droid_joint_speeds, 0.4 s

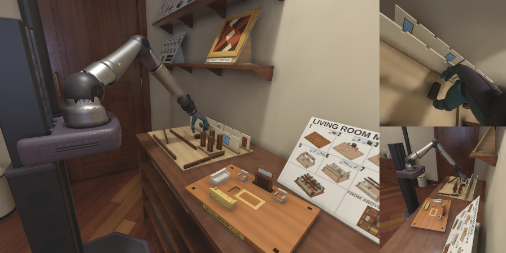R joints -41 64 -24 79 -11 9 50, 652 241 64, 0 0 -100, 100 -7 0, 59, tips 15 10 125, 23 84 126, 6 84 125, -10 40 66, -21 39 60. Torso joints 695. Base. Camera 71 -690 460, 46 83 -32, 88 -48 2

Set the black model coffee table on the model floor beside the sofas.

[-0.02, 0.12, -0.02, -0.04, 0.03, -0.06, 0.03, 0.48, 0.000, 0.012, 0.000, 0.000, -0.014, 0.000, 0.000, -0.019, 0.000, 0.000, 0.000, 0.000, 0.000, 0.000, 0.000, 0.000, 0.000, 0.000, 0.000]
